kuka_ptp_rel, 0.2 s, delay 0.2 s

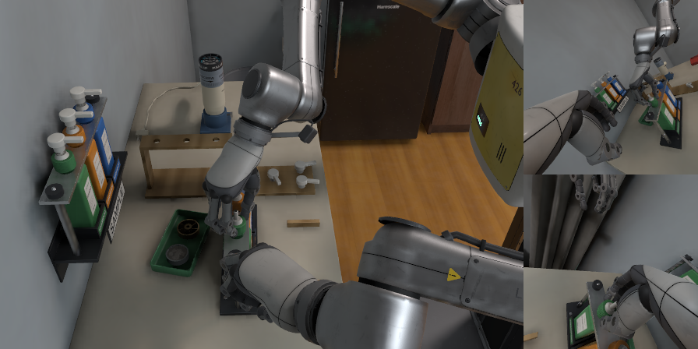R joints 110 29 -101 102 70 -37 64, 618 167 970, 0 1 -100, 67 75 1, 25, tips 15 30 134, 26 71 135, 7 72 135, -11 45 61. L joints 84 106 -80 114 143 -30 -42, 588 393 1063, 30 -30 -91, -64 64 -42, 30, tips 15 -28 134, 26 -73 135, 7 -74 135, -11 -43 71. Torso joints 637. Base. Camera 575 807 1638, 0 -75 -66, -100 2 -2

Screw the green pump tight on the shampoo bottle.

R: PTP_REL {A1 2.58, A2 -5.19, A3 0.04, A4 -2.67, A5 5.01, A6 -13.07, A7 17.50}
R: GRIP(10.2)
L: PTP_REL {A1 -0.02, A2 -0.05, A3 -0.03, A4 0.01, A5 -0.05, A6 0.06, A7 0.02}
L: GRIP(30.1)
